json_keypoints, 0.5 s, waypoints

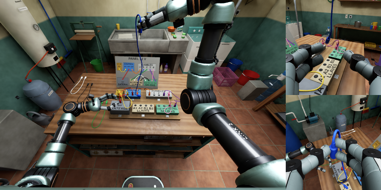R 563 2 640, 28 87 -41, 94 -34 -6, 5, tips 0 -12 145, 12 9 147, -12 10 146. L 535 171 249, 32 -95 -4, -95 -32 0, 32, tips 0 25 146, 12 -24 147, -12 -24 147. Base. Head 0 48. Camera 133 1 747, 67 0 -74, 0 -100 0
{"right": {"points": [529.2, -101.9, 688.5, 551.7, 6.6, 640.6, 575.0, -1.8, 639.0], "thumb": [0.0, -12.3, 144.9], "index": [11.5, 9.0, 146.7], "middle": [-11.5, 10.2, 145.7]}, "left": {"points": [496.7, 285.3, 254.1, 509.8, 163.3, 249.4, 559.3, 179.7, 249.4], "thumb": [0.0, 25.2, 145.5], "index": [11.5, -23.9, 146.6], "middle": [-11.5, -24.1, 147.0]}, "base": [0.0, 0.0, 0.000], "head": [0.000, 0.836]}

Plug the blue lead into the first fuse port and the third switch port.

{"right": {"points": [518.2, -102.0, 687.6, 542.8, 5.7, 639.6, 561.6, -1.0, 638.3], "thumb": [0.0, 3.5, 137.2], "index": [11.5, -4.7, 140.5], "middle": [-11.5, -1.4, 140.8]}, "left": {"points": [485.3, 273.5, 253.7, 498.5, 151.6, 249.1, 547.6, 167.8, 249.1], "thumb": [0.0, 25.5, 145.4], "index": [11.5, -23.2, 146.5], "middle": [-11.5, -24.4, 146.3]}, "base": [0.0, 0.1, 0.000]}
